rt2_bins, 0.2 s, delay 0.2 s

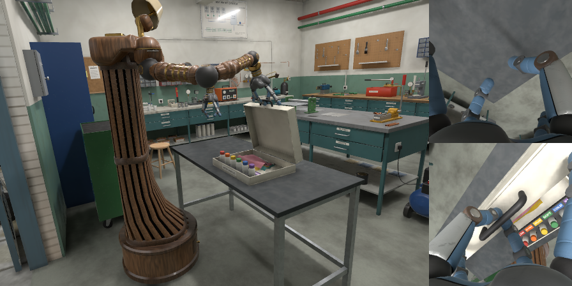R 767 -287 412, 34 12 -93, -90 -25 -36, 0, tips 0 -9 178, 131 0 169, 0 8 178, -131 0 169. L 495 230 279, 0 -1 -100, -94 -34 0, 44, tips 0 32 179, 144 0 160, 0 -32 179, -146 0 158. Base. Camera 202 -1811 590, 14 96 -26, 99 -16 -5

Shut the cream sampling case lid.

0 114 123 124 129 126 128 255 128 128 128 128 128 128 128 128 128 128 128 128 128 128 128 128 128 128 198 128 128 128 128 128 128 128 128 128 128 128 128 128 128 128
